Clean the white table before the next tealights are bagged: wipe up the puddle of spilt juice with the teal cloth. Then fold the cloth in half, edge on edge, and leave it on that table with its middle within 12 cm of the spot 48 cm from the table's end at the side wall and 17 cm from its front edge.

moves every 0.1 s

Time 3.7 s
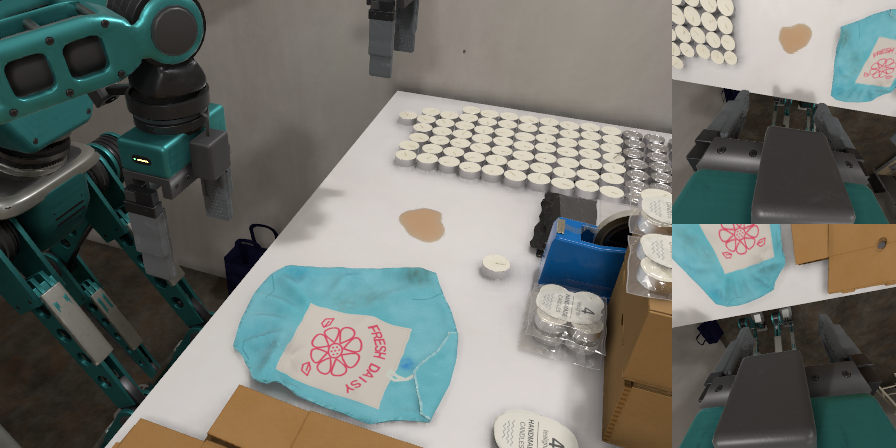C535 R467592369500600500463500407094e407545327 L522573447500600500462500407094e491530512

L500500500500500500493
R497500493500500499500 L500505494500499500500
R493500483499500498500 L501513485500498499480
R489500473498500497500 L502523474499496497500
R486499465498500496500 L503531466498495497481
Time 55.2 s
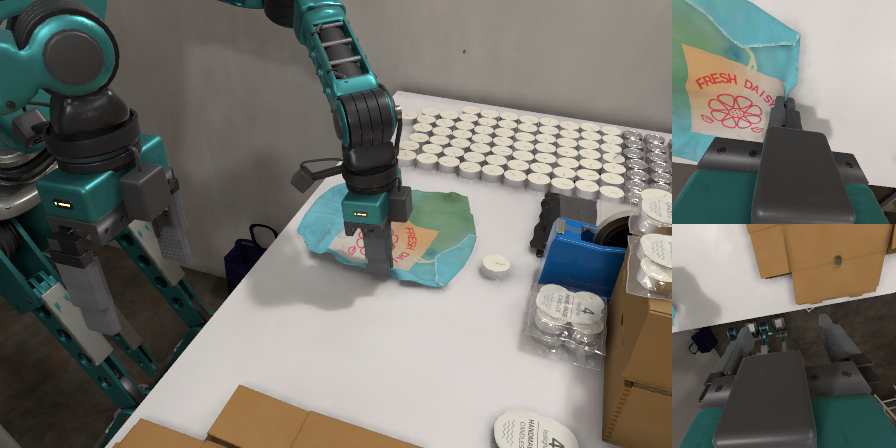C535 R460591351508600496463500407094e389545322 L519631407513599495465500406003e488558477

hold
L501489503
L502477506500499500500
L504468512
L506465520500499500500
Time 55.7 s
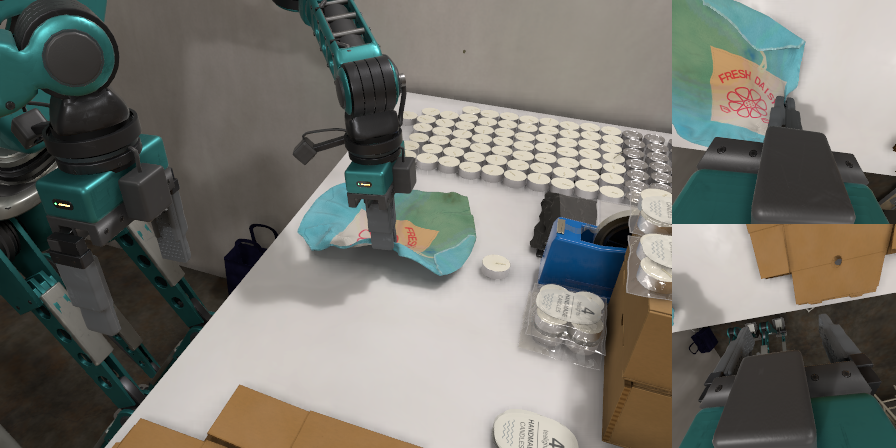C535 R460591351508600496463500407094e389545322 L520620411513599495465500406003e490553481

L510468530500498501500
L513474538e507483536
L514483543500499500500e505485540
L514491544500498500500
L513501544
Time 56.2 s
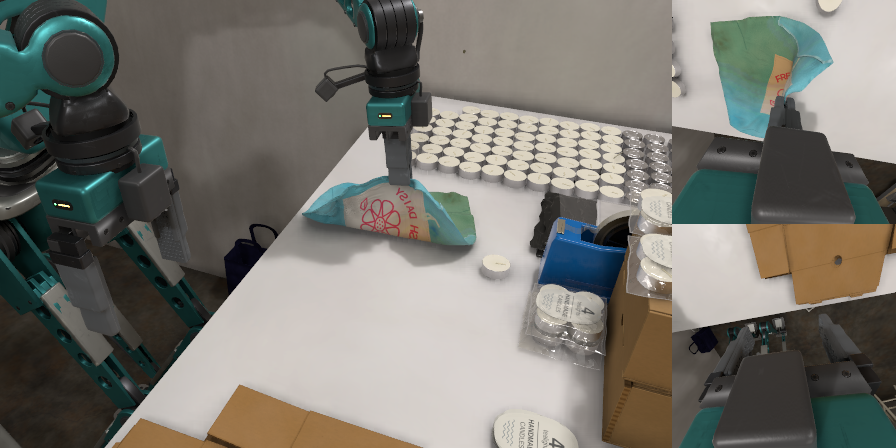C535 R460591351508600496463500407094e389545322 L527610433513599495468500405003e493546501

L514509542500498500500
L513516540500498500500
L512519537501498500500
L510521531
L507523523500499500500e497505513
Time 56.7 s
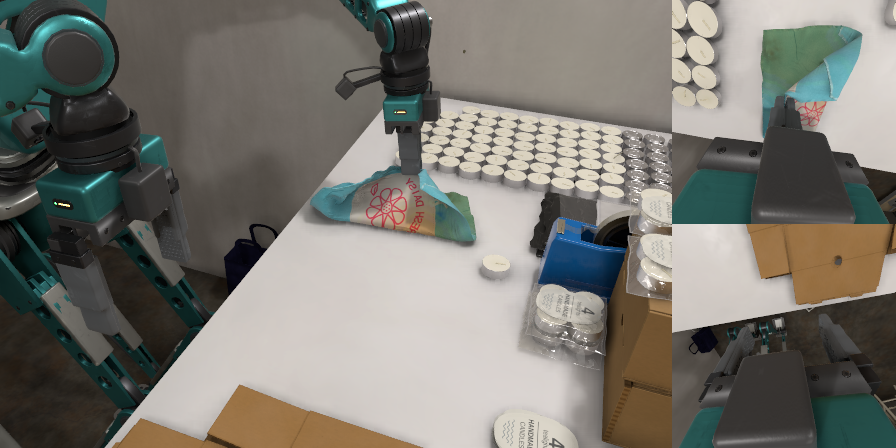C535 R460591351508600496463500407094e389545322 L533620452513599496471500404003e491550517

L506524518500499500500e497508509
L505523514e498509505
L504521511
L503517509
L501509505
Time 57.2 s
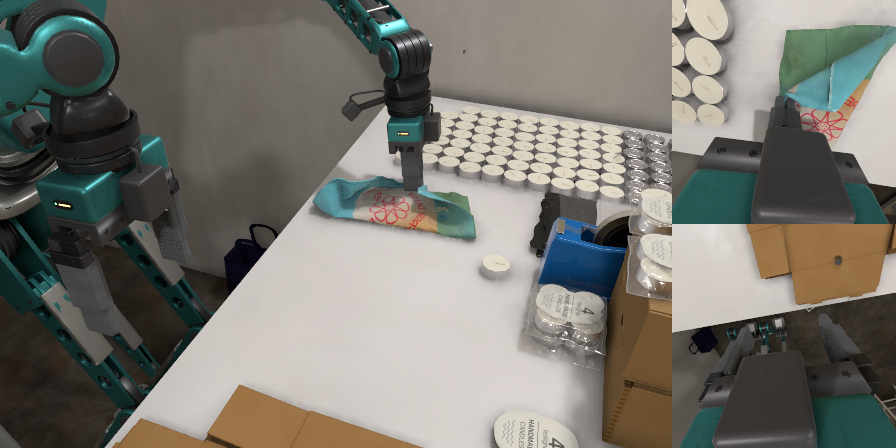C535 R460591351508600496463500407094e389545322 L535631459513599496472500404003e490554520

L500503502
hold
hold
hold
hold
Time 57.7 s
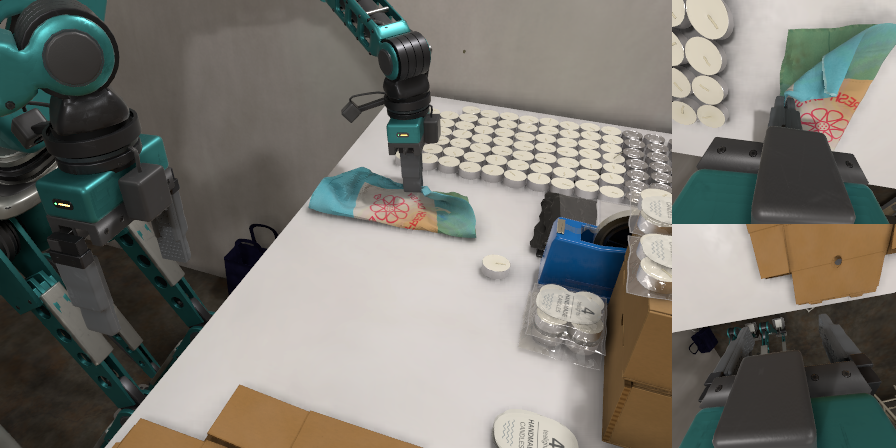C535 R460591351508600496463500407094e389545322 L535631459513599496472500404003e490554520

hold
hold
hold
hold
hold
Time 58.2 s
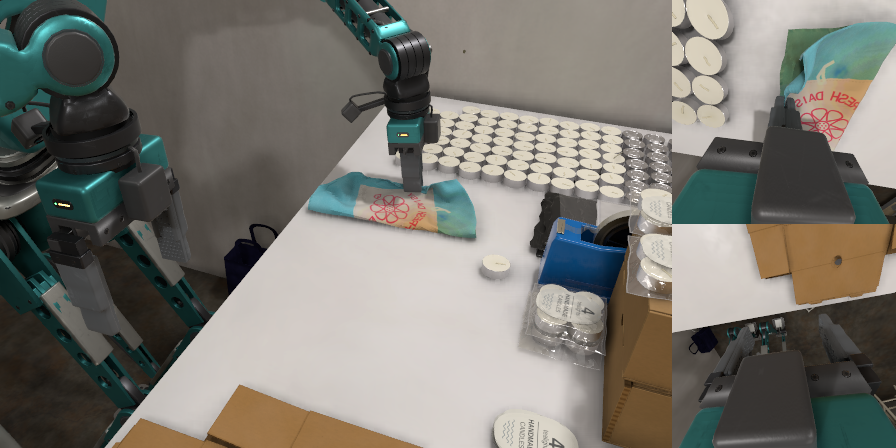C535 R460591351508600496463500407094e389545322 L535631459513599496472500404003e490554520

hold
hold
hold
L500500500500500500516
hold
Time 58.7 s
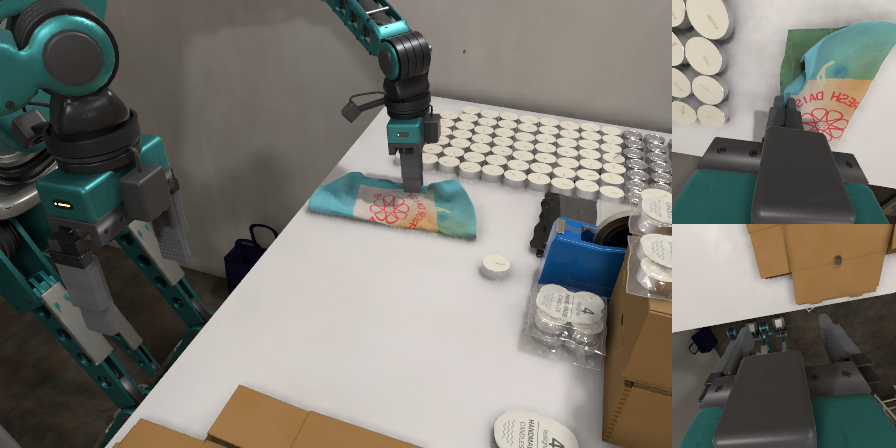C535 R460591351508600496463500407094e389545322 L535631459513599496472500404010e490554520

hold
hold
hold
L502497504
L503492509
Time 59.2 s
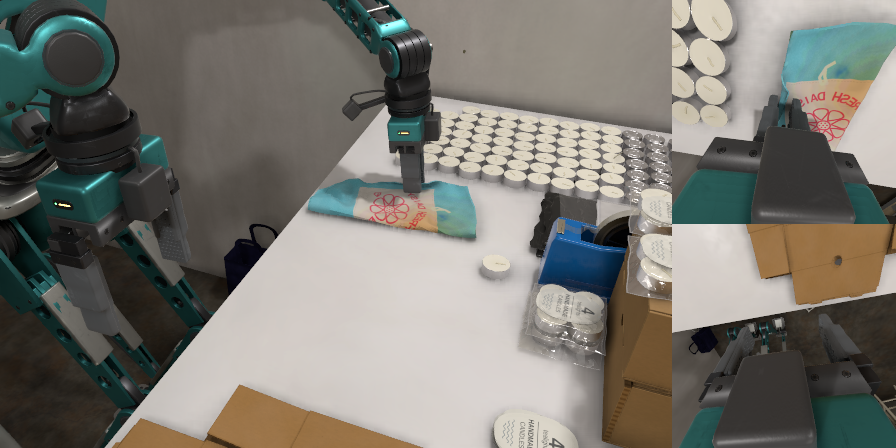C535 R460591351508600496463500407094e389545322 L536630460513599496472500404019e490554521

L502481509
L500469505500500500507
L494463506
L487463512501500501514
L481466519501499502500
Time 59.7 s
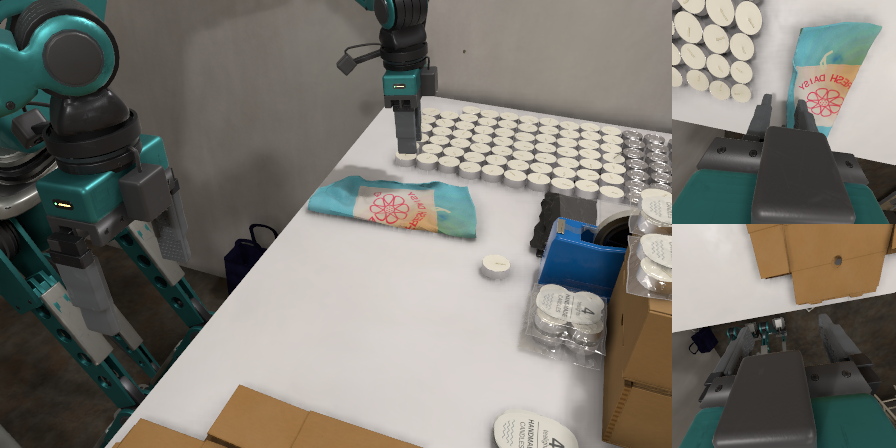C535 R460591351508600496463500407094e389545322 L532612466513599497472500404035e488547528

Re500500499 L477469522500500502509e488484528
L477472523500500502500
L478474522501500502503
L482479518501500502500
L487485512
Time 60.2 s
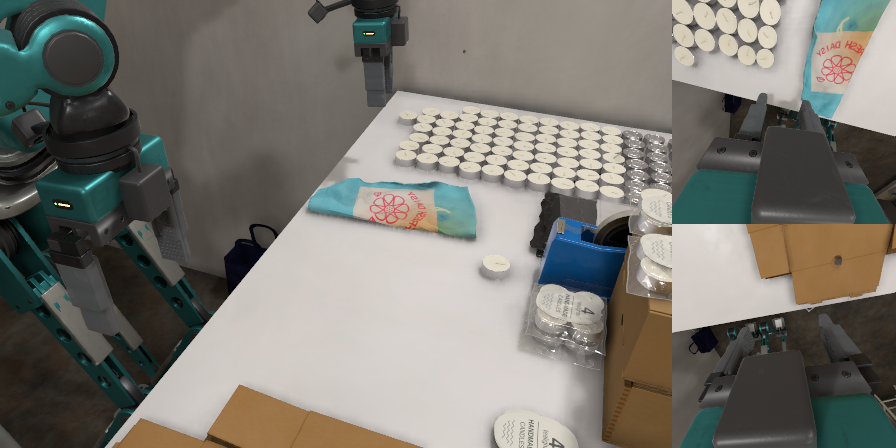C535 R460591351508600496463500407094e389545322 L521598477510599497472500404047e480541542

L494492506
L498498502
hold
hold
L500500500
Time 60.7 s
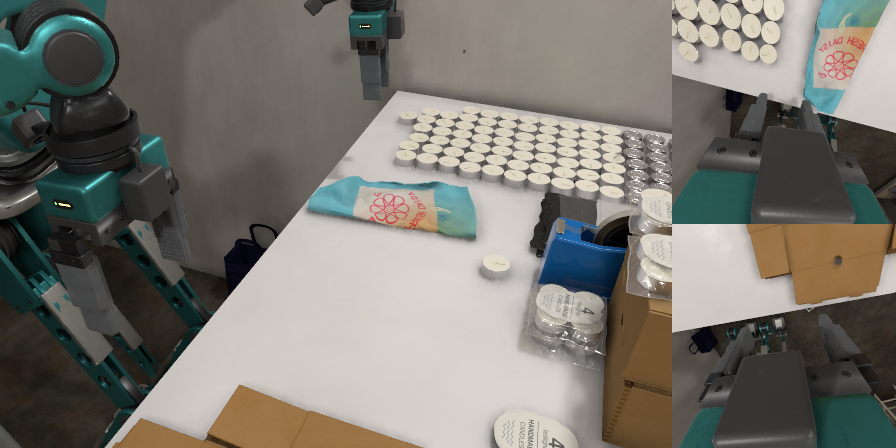C535 R460591351508600496463500407094e389545322 L520597478510599497472500404047e479541544

hold
hold
hold
hold
hold
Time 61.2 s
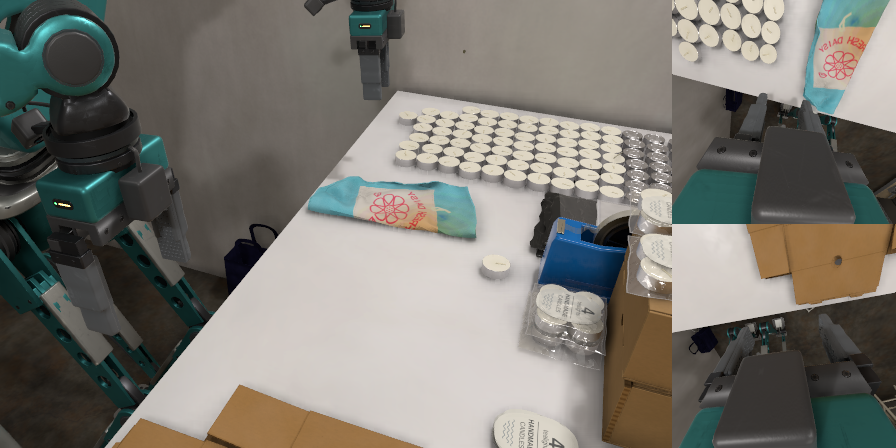C535 R460591351508600496463500407094e389545322 L520597478510599497472500404047e479541544

hold
hold
hold
hold
hold
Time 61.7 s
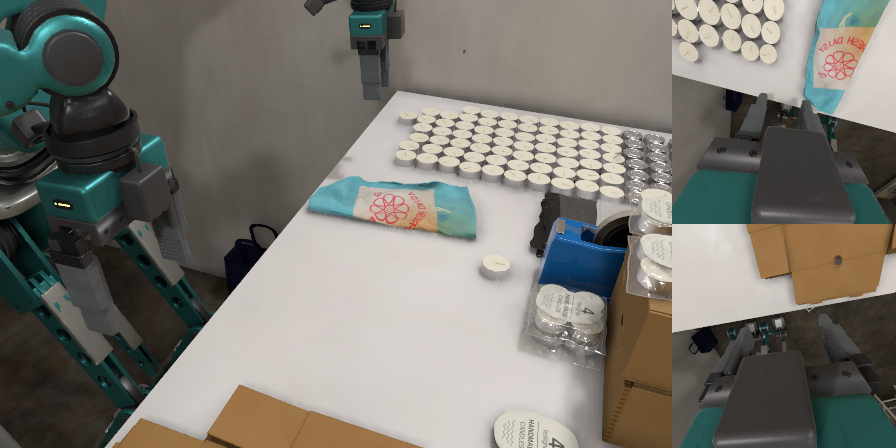C535 R460591351508600496463500407094e389545322 L520597478510599497472500404047e479541544

done
